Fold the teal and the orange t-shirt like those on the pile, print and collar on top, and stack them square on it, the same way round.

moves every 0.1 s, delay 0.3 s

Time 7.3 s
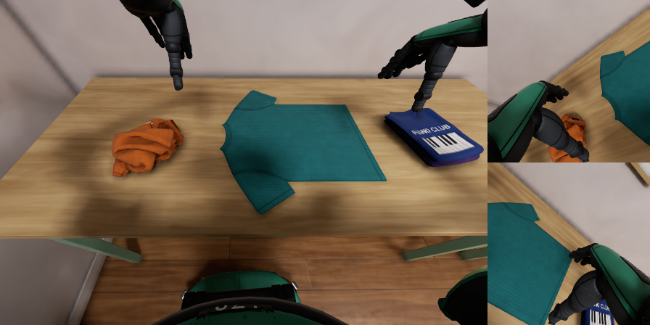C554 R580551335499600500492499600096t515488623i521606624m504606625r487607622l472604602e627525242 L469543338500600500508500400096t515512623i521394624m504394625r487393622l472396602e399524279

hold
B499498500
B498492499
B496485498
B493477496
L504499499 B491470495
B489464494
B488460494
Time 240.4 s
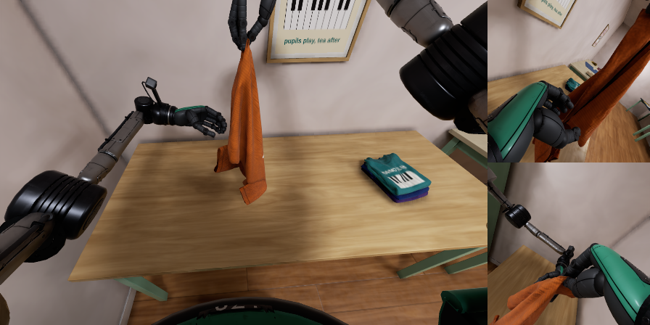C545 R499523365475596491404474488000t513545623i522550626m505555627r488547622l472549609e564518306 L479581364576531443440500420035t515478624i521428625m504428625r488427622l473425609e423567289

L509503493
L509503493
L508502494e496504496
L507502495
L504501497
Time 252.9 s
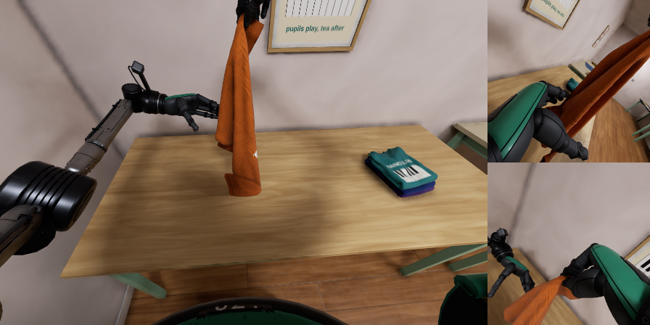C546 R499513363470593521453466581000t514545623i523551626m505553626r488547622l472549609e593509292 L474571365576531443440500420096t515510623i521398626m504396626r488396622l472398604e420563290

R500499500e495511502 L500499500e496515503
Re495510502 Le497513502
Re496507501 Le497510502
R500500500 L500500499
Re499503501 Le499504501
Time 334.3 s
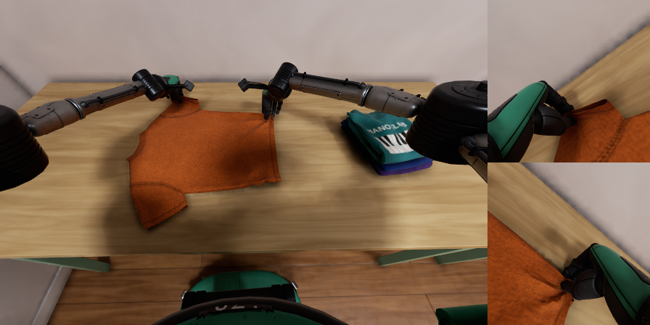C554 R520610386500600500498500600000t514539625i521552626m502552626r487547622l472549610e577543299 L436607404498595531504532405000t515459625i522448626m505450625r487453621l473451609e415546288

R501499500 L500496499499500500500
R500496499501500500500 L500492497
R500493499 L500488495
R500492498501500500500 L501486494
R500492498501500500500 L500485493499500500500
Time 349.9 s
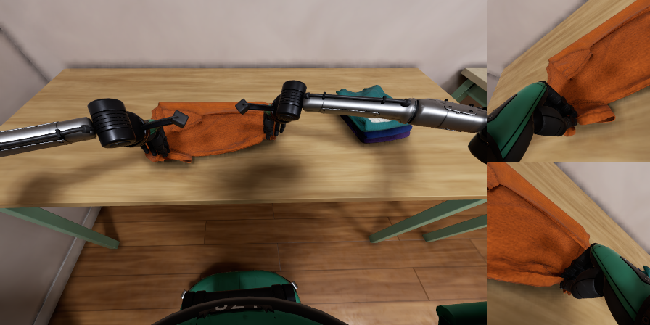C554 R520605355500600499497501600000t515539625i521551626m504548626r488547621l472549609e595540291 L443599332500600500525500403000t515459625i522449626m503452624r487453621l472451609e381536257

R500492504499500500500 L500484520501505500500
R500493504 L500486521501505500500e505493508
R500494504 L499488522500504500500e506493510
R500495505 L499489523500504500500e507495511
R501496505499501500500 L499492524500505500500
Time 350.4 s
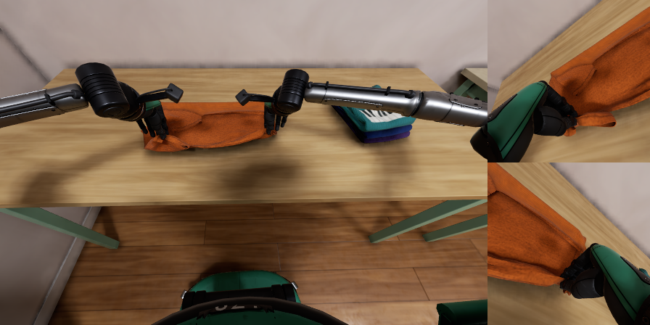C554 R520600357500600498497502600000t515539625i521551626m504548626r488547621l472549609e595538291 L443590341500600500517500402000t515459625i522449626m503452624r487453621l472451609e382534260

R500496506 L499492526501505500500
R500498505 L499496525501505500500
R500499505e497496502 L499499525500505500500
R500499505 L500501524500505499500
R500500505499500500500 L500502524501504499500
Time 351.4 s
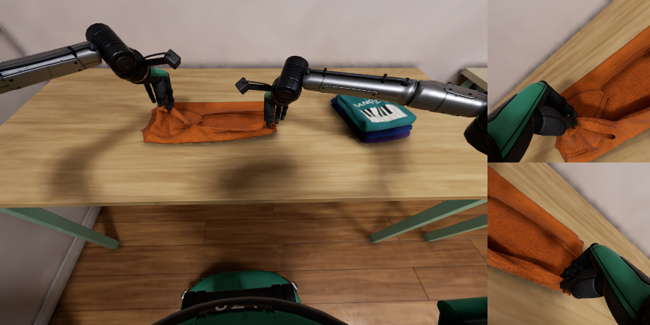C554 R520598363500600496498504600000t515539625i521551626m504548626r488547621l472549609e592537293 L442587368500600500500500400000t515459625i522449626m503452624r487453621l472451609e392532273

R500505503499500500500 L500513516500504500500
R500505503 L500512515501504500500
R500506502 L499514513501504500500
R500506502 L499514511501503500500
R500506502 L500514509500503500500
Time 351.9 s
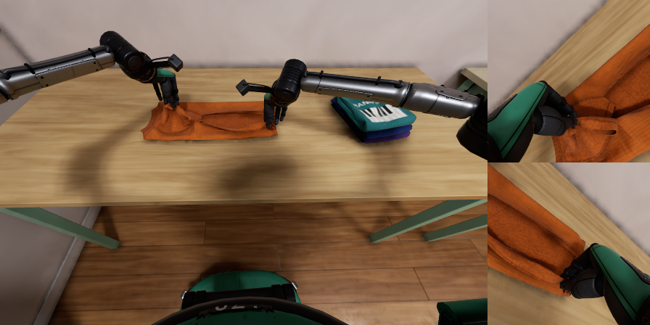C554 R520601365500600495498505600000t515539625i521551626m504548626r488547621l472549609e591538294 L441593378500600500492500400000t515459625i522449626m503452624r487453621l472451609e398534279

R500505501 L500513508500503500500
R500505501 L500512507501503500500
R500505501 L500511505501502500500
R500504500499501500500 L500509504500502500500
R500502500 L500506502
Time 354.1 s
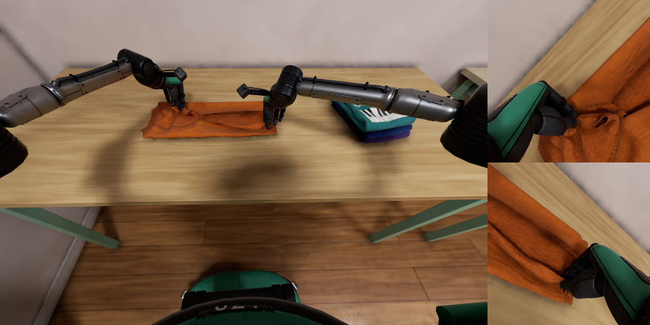C554 R520606370500600496498504600000t515539625i521551626m504548626r488547621l472549609e587541295 L441604389500600500483500401000t515459625i522449626m503452624r487453621l472451609e411542286

R500499499501500500500t506545473i497475487m501488493r500502501l500501500 L500500501t507457474i496526486m502509494r500499500l500499500
Rt503527487i499491496m500500497r499510501l499507501 Lt504476487i498512494m501499498r499491501l498492501
R501500500502500500500t500498497i500509499m500513500r499516501l499518501 L500500502501501500500t501504498i499489500m501485500r499484501l498481501
R500501501t499482500i499519500m500525502r500518500l500521500 L500500503502501500500t500520500i499482500m501480501r499481501l500479500
R500501503501500500500t500478500i499517498m500521500l501514499 L500501504502500499500t501523501i499480500m501483501r501487500l501486499
R499501505502500500500i499514499m500513499r501510499l501508499 L499501505503499499500i500486499m501488501r501490499l501493499
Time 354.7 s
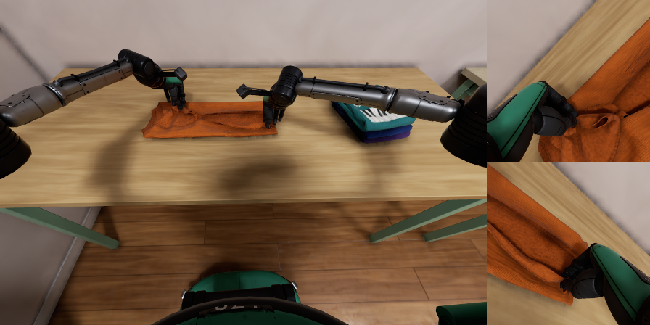C554 R520606370500600498498502600000t515541625i522553626m504551625r487552622l471553610e588541295 L441604390500600500483500401000t514458624i522447626m502450624r487449622l471446610e411542286

R499501507t500494500i500505500m500503499r500507500l501504500 L499501508504500499500t500506500i500495499r501494499l501496499
R499501509m500499500 L499500510504500500500i500500499m500498500
R499500511r500502500 L499499512504500499500t500499500i500501500r500498500
R500500512t500501500i500499500e492497504 L499499512505500499500t500499500
R499500513 L499500513506500499500
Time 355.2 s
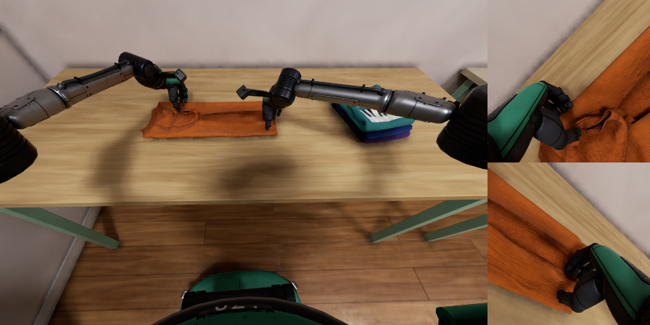C554 R520607373500600500498500600037t515521624i521573625m504573625r487571622l472573609e587541296 L441605393501600505482506402037t515479624i521427625m504428625r487429621l472427609e412543287

R499499513 L498499513507500499500
R499498512 L499498513507500499500
R499495511 L498497514507499499500
R499492510 L499494513506500499500
R499489508 L499491511505500499500
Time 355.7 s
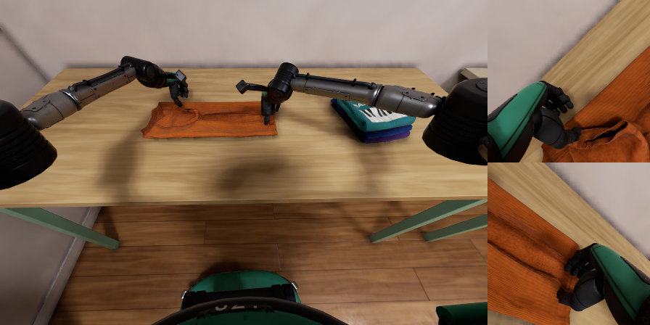C554 R519607380500600500498500600035t515522624i521572625m504572625r487572622l473574610e582541298 L440605401503599516483516403035t515478624i521428625m504428625r487428622l473426609e417546288

R500485506500500500500 L498486507504500499500
R500482505 L496481504503500500500
R500481503 L494479502
R499483501 L495480500e493488500
R500490501 L497488500
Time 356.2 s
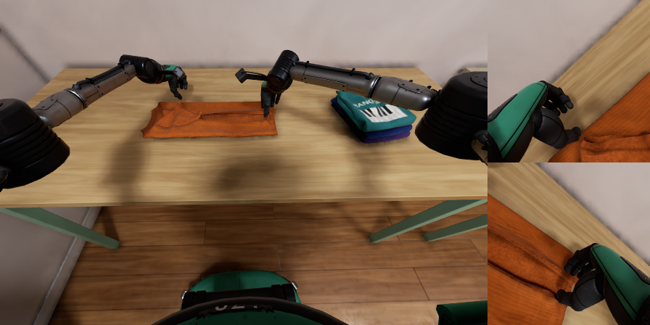C554 R519601384500600500498500600035t515522624i521572625m504572625r487572622l473574610e579540299 L439600407505597525483525405035t515478624i521428625m504428625r487428622l473426609e420546289

L499495500
R500500500
hold
R500499498
R497498494500496500500 L500499497500502500500
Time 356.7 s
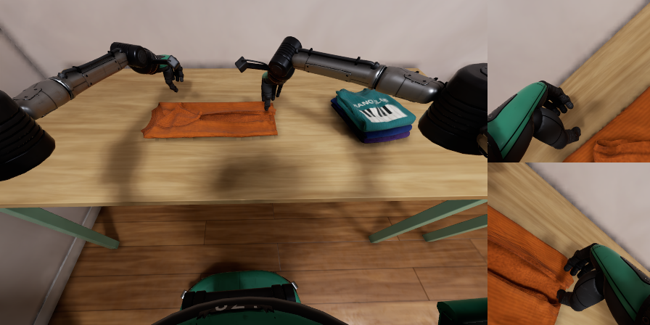C554 R519596385500600500498500600035t515522624i521572625m504572625r487572622l473574610e579538299 L437593407504597525483526405035t515478624i521428625m504428625r487428622l473426609e418542290

R495497489500493500500 L500499494500504500500
R493496486500491500500 L501500492500505500500
R492496485499489500500 L501500491499506500500
R490496483499488499500e508495497 L502500490499507501500
R490496481499488499500e508494497 L501500490499507501500
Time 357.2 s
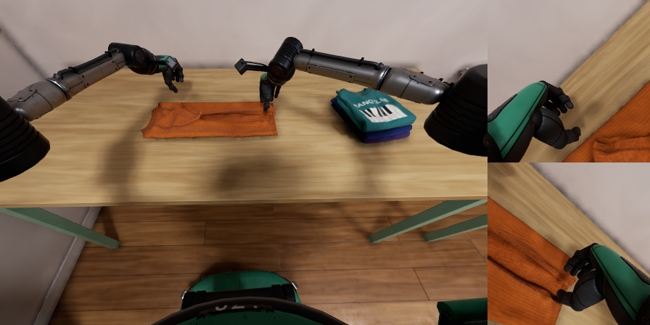C554 R517595382500600500491500600035t515522624i521572625m504572625r487572622l473574610e581537299 L437593406505597525479526406035t515478624i521428625m504428625r487428622l473426609e416542289

R488496480499487500500 L501499489499508501500
R487496480500486500500 L501499487499509501500
R486497479500485500500 L502500486499510501500
R485497479499484499500 L502500486499510501500
R484497479499484499500 L502500486499510501500
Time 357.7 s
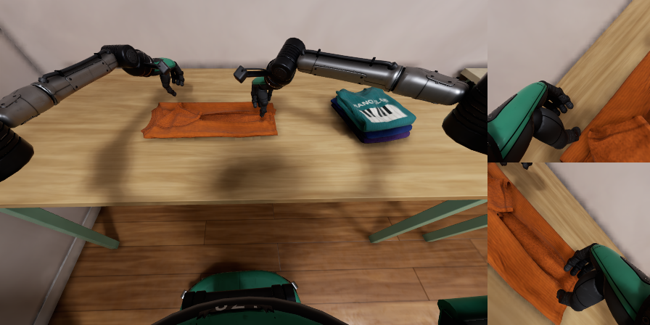C554 R512593372501600499468501595035t515522624i521572625m504572625r487572622l473574610e586536297 L438593400507597523466523409035t515478624i521428625m504428625r487428622l473426609e411543286

R483496478499484500500 L502499486499511500500
R482497478499483500500 L502500485498511500500
R481498478499483499500 L502500484498511501500
R480498479499483499500e495497503 L503499484499512501500
R479498479499483500500 L502500484499512501500
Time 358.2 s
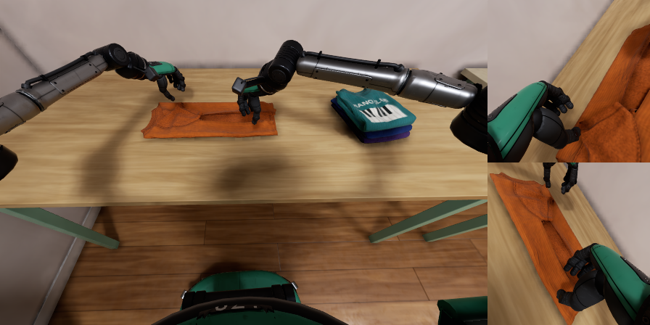C554 R503592360503600499442502581035t515522624i521572625m504572625r487572622l473574610e588536296 L440594392509598519449521417035t515478624i521428625m504428625r487428622l473426609e406545282

R478499480499483500500 L502500484498512501500
R478500480499483500500 L502500484498511501500
R477500480499483499500 L503500484499511501500
R476500481499483499500 L503500484499512502500e496499497
R476500482499483500500 L502500484498512501500e497497498
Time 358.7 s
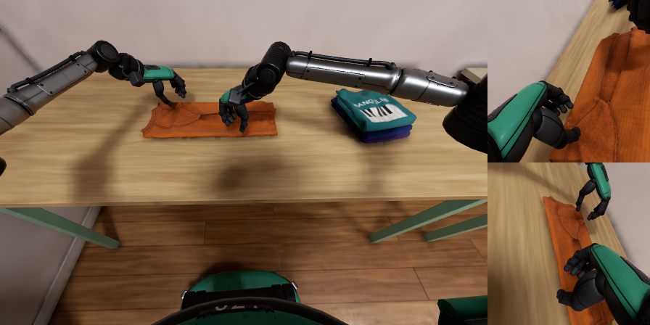C554 R492591349505600499419504558035t515522624i521572625m504572625r487572622l473574610e585535297 L441594383510598514431518429035t515478624i521428625m504428625r487428622l473426609e402546280

R476501482499484500500 L502500484498511501500
R476501482499484500500 L502500485499511501500
R476501483500484500500 L502500485499511501500
R476501484500485500500 L502500485498510501500
R475501485499486499500e478501505 L503500486498510501500
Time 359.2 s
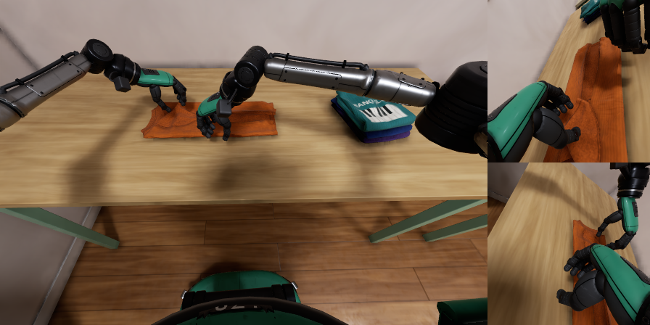C554 R479592339507600500405506530035t515522624i521572625m504572625r487572622l473574610e578537300 L442594375510599510418514445035t515478624i521428625m504428625r487428622l473426609e400546278

R476502486499487499500e478500504 L502500487499510501500
R477502487500487500500 L502500488499509501500
R478502488500487500500 L502499488499508501500
R479502489499488500500 L502500489499508501500
R480502491499490500500 L501500490499507501500
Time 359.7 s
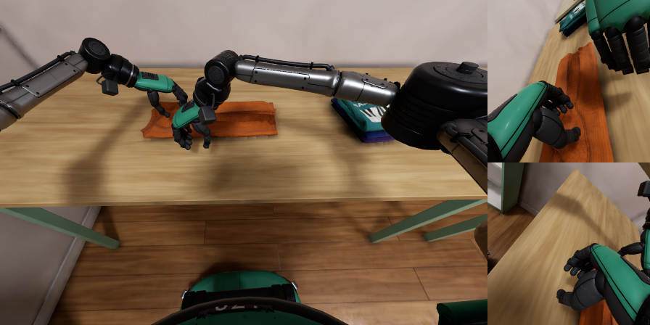C554 R466593331508600501400508503035t515522624i521572625m504572625r487572622l473574610e566539302 L444594367510599506408511462035t515478624i521428625m504428625r487428622l473426609e399547277

R482502491500491500500 L502500491499506501500
R484502492500492500500 L501499492499506501500
R486501493500493500500 L501499494499505500500
R491500496500495500500 L501499497
hold
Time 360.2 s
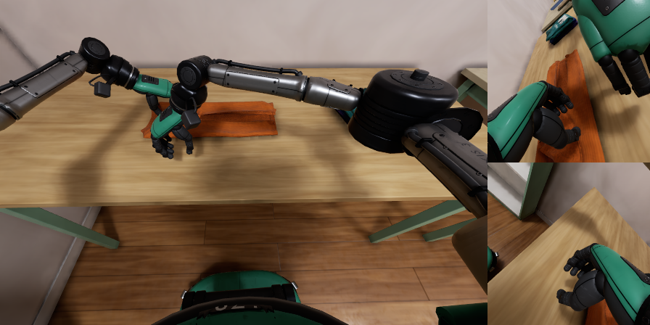C554 R456594325508600502402508483035t515522624i521572625m504572625r487572622l473574610e555542303 L444594362509600503404509474035t515478624i521428625m504428625r487428622l473426609e398547276

hold
R501500500
hold
hold
B501503499
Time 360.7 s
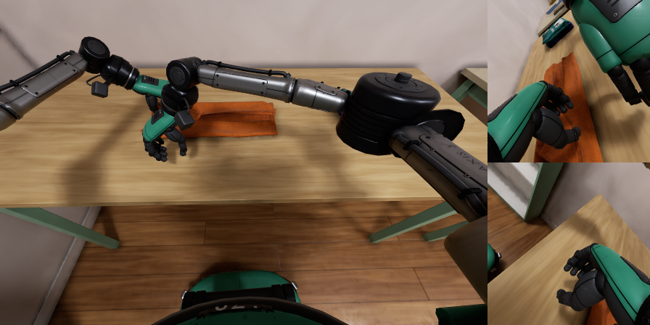C554 R452594324508600502403508477035t515522624i521572625m504572625r487572622l473574610e550542302 L445594360509600502403509477035t515478624i521428625m504428625r487428622l473426609e398547276

B506511495
B512522489
B518533483
B524542479
B528549475
B530553473
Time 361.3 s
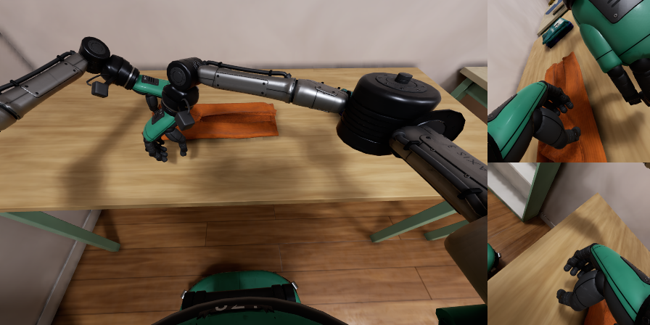C553 R452594324508600502403508477035t515522624i521572625m504572625r487572622l473574610e547543304 L444594361508600502403509477035t515478624i521428625m504428625r487428622l473426609e396547279

B531555472
B531554473
B528550474
B525543477
B520535482
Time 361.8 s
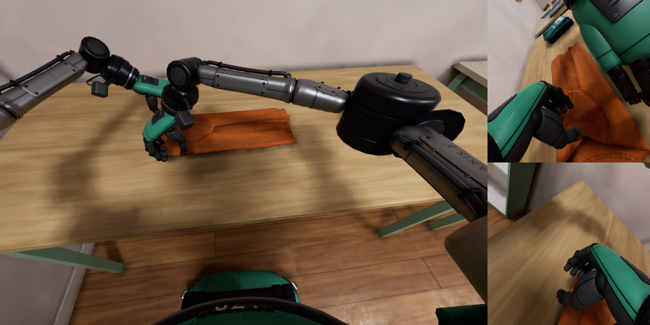C554 R453594324508600502403508477035t515522624i521572625m504572625r487572622l473574610e550542303 L445594360509600502403509477035t515478624i521428625m504428625r487428622l473426609e398547276

B514526487
B508515492
hold
L503498498
hold
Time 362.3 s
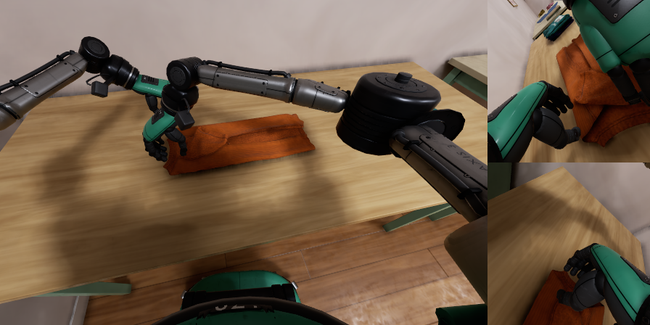C554 R453595324508600502403509477035t515522624i521572625m504572625r487572622l473574610e551542302 L445595360509600502403509477035t515478624i521428625m504428625r487428622l473426609e399547276

hold
hold
R498502500 L498502500
R498503499 L499503500
R498505498 L500506499
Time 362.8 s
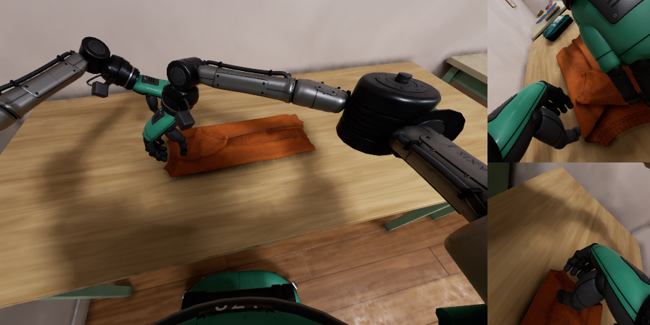C554 R452594324508600502403508477035t515522624i521572625m504572625r487572622l473574610e549542303 L445594360509600502403509477035t515478624i521428625m504428625r487428622l473426609e398547277

R497507497 L499508499
R496509497 L497510500
R496510498 L497511500
R496512498 L498513500
R497512498 L498513500
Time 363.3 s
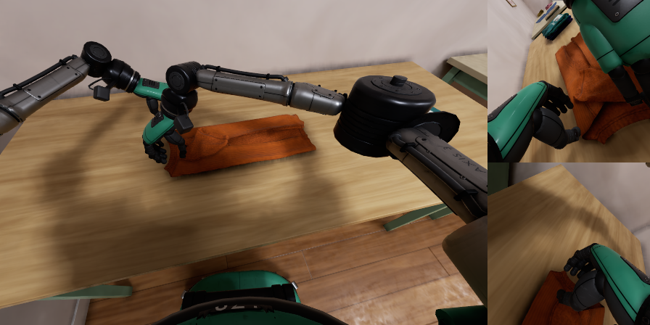C554 R451597324508600502403508477035t515522624i521572625m504572625r487572622l473574610e549544302 L444597360509600502403509477035t515478624i521428625m504428625r487428622l473426609e398548276

R497512498500500499500 L498513499
R498513498 L499513499
R498512499 L499513500
R499511500 L499512500
R500510500 L500510499
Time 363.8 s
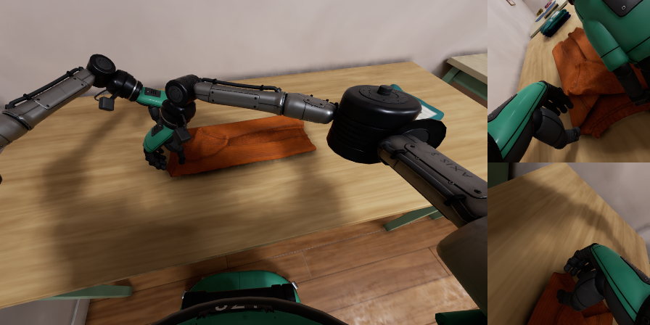C554 R449603323509600502403509477035t515522624i521572625m504572625r487572622l473574610e546547301 L443604360509600502403509477035t515478624i521428625m504428625r487428622l473426609e399551276

R500509499 L500509500
R500507499 L500507500
R500505500 L500505500
R500503500
hold
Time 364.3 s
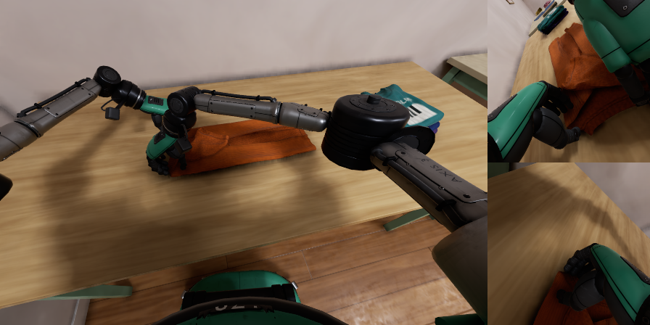C554 R449609322509600502403509477035t515522624i521572625m504572625r487572622l473574610e545550300 L442610360509600502403509477035t515478624i521428625m504428625r487428622l473426609e400553276

hold
R501502500i500499500r500499500 Ll500501500
R504503501t500505500i500495500m500496500r500495500l500496500 L503503500t500496500i500504500m500504500r500505500l500506500
R506503501 L505503501
R507503502i500495500r500495500l500496500 L507504501i500504500m500504500r500505500l500505500
R506503502t500504500i500495500m500496501r500495500l500495500 L506503501t500495500i500504500m500505500r500505500l500505500
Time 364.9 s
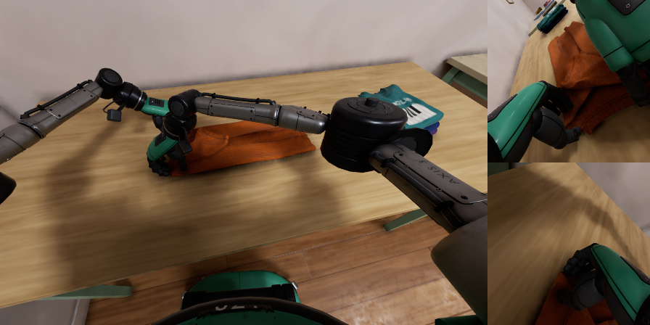C554 R449610323508600502403509477034t515522624i521571625m504571625r487572622l473574610e545550300 L442611360509600502403509477035t515478624i521428625m504428625r487428622l473426609e401554276

R506503502t500504500i500495500m500496501r500495500l500495500e505497501 L505503500i500504500r500505500
R505503502t500504500i500494500m500496500r500495500l500494500 L505503501t500495500i500504500m500504500r500505500l500505500
R505503501t500504500i500494500m500495500r500495500l500494500 L505503501t500495500i500504500m500504500r500505500l500504500
R505503501t500504500i500494500m500495500r500495500l500494500 L504503500t500494500i500504500m500504500r500505500l500504500
Rt500504500i500494499r500495500l500494499 L503503500t500494500i500504501m500504501r500505500l500504500
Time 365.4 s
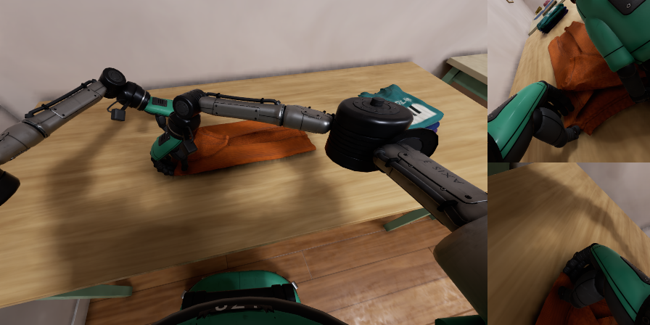C554 R451610323508600502403508477021t515528624i521564626m504564625r487564622l472567610e547550301 L445611361508600502403509477025t515475624i521435625m504435625r487436622l473435609e402554277

R503503501t501504500i500494499m500495500r500495500l500494499 Lt500494499i500504500m500504500r500505500l500504500
Rt500504500i500494500m500495500r500495500l500494500 Lt500493500i500505500m500505500r500505500l500504500
Rt501505500m500495500r500494500l500495500 Lt500494500i500506500m500505500r500505500l500504500
R502503501t500506500i500494500m500495500r500494500l501495500 L500503500t500495500i500506500m500505500r500505500l500504500
Rt500507499i500492498m500494499r500494500l501495500 Lt500494500i500507500m500505500r500505500l500505500
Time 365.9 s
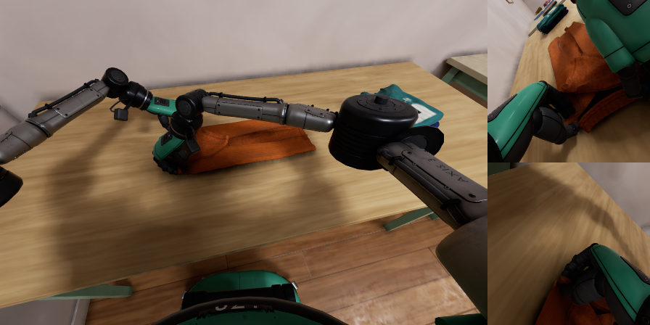C554 R452610323508600502403509477009t514533624i521557625m504559625r487557622l472557609e548550301 L446611361509600502403509477014t515470625i521441626m504441625r487444622l473441609e402554278

Rt501502499m500494499 Lt500493500i500508499m500506500r500505500l500505500
Rm500493499r500497499 Lt500493499i500508498m501506499l500505500
Ri499497499m501493499 Lt501487496i500508497m501505498
Rt501512497i499495498m501497498 Lt503469487i498516493m501510495
Rt503529489i498486494m501494496 Lt506455476i497524488m501514493
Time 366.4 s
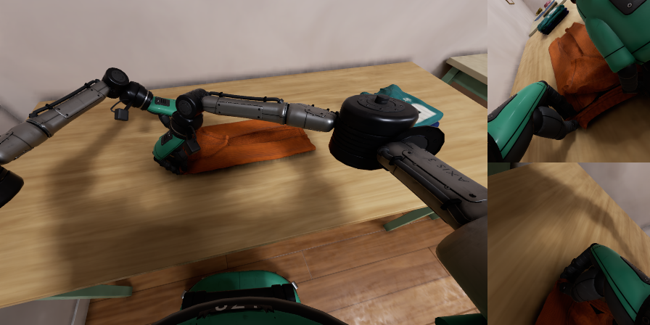C554 R452610323509600502403509477003t514535625i522552626m503554626r487549622l473550609e548550301 L446611362509600503403509477003t515465626i521447626m503446626r487451622l472448609e402554278

Rt506543478i498478489m501490493 Lt507451471i495525487m501514493
Rt507546473i498475487m501488493
Li495526486m502513493
Rt507545473i498473486m501487493
Lt508452471m501514492
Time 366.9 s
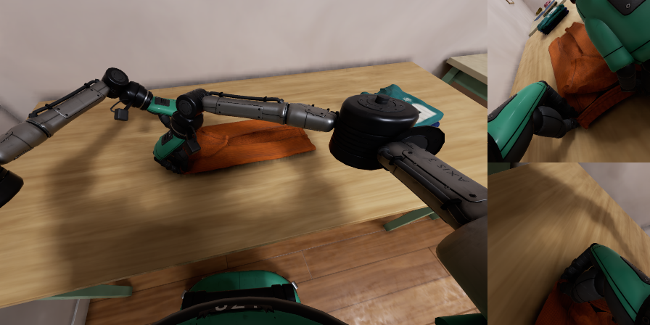C554 R453610324509600502403509477000t514536625i520551626m504552626r487547621l473549609e548550301 L446611361509600502403509477000t514463625i523451625m504450625r487453622l472451609e402554278

Lt508452471i496527485m503513493
hold
Lm502514493
hold
R501502500 L500503500
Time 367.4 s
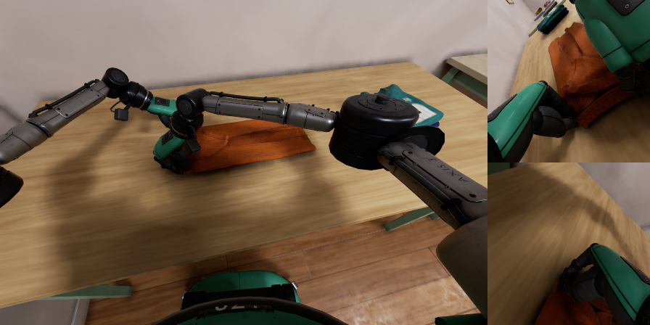C554 R453610324509600502403509477000t515537624i522551626m509552626r487547621l473549609e549550301 L446611361509600502403509477000t514462625i522450626m503450625r487453622l472451609e402554278

R502499500 L501500500m501515492
R503494501499500501500 L502495500499500501500
R504489501 L503490500
R504486501 L504486500500500501500e497490502
R505484501500500501500 L505484501500500502500
